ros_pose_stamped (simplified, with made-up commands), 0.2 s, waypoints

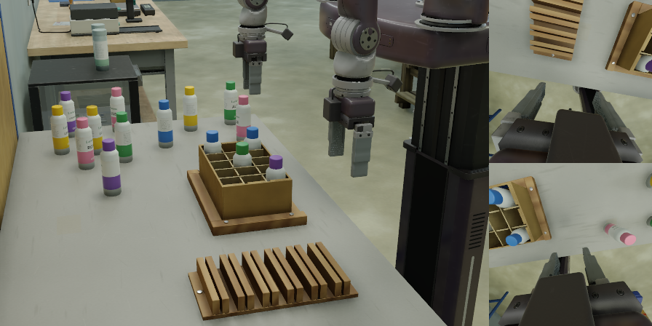R 256 -285 196, 1 1 -100, -16 -99 -1, 47. L 302 237 196, 1 0 -100, -15 -99 0, 94. Base. Camera 906 1162 625, -37 -85 -37, -92 40 0
right_pose: {position: {x: 0.2560, y: -0.2852, z: 0.1965}, orientation: {x: -0.997, y: 0.078, z: -0.005, w: 0.006}}
right_gripper: {position: 0.0467}
left_pose: {position: {x: 0.3015, y: 0.2372, z: 0.1962}, orientation: {x: -0.997, y: 0.076, z: -0.003, w: 0.000}}
left_gripper: {position: 0.0937}
base: {forward: 0.0000, left: 0.0000, turn_left: 0.000}

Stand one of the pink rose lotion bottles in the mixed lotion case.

right_pose: {position: {x: 0.2344, y: -0.3848, z: 0.1965}, orientation: {x: -0.997, y: 0.080, z: -0.004, w: -0.001}}
left_pose: {position: {x: 0.3034, y: 0.2364, z: 0.1962}, orientation: {x: -0.997, y: 0.082, z: -0.006, w: 0.002}}
base: {forward: 0.0002, left: -0.0001, turn_left: -0.001}
